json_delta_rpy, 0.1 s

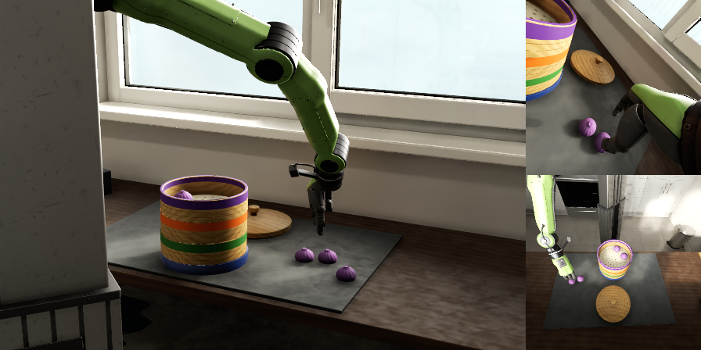R 133 -657 101, -1 -3 -100, 94 -33 0, 32, tips 15 15 124, 15 79 125, 6 43 75, -10 40 66. Camera -1253 105 668, 88 -39 -28, -41 -91 1

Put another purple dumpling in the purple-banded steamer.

{"arm": {"position": {"x": -2.4, "y": -5.0, "z": -7.5}, "rotation": {"roll": -2.7, "pitch": 1.3, "yaw": -1.5}}}
